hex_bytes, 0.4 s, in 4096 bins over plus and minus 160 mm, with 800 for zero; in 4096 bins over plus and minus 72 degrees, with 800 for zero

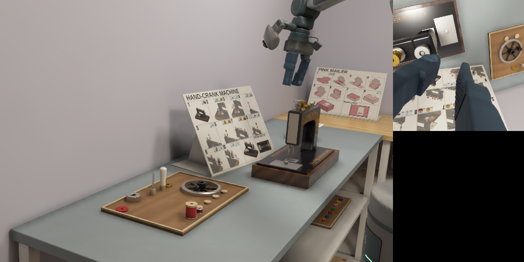R 316 188 1583, -16 98 -11, -83 -20 -51, 27. Base. Camera 521, 1 23 97, 100 -5 0

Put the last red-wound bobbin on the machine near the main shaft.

910AE99B57F788B585B44800800800
